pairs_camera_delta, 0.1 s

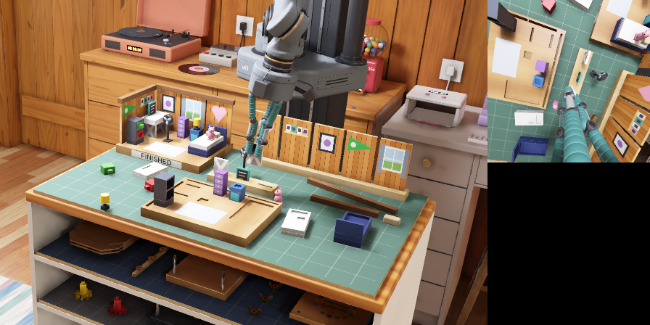R 26 -31 1529, -23 88 41, -54 -47 70, 11. Base. Camera 681, 7 -92 -38

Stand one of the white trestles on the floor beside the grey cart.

position x=-46 y=-7 z=-23 rotation rx=-2.9 ry=-0.6 rz=+0.9 grip=-3 | base forward=+0 left=+0 turn_left=+0.0
